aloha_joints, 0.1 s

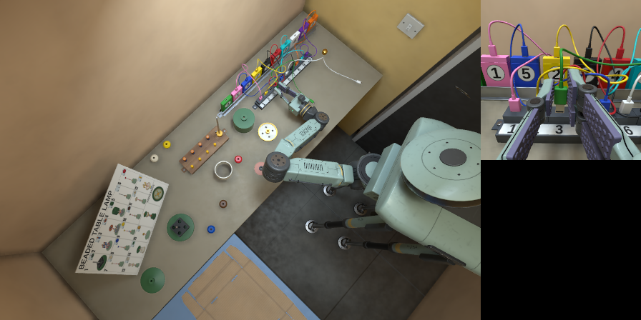R joints -31 99 114 140 7 -92 66, 709 -229 107, 96 -26 -8, -26 -97 2, 16. Torso joints 610. Base. Camera 563 445 1440, 10 -21 -97, -87 -49 1
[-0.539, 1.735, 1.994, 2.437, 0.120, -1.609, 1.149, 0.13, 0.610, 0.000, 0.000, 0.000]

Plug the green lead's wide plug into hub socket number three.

[-0.526, 1.717, 2.013, 2.372, 0.137, -1.563, 1.140, 0.00, 0.610, 0.000, 0.000, 0.000]
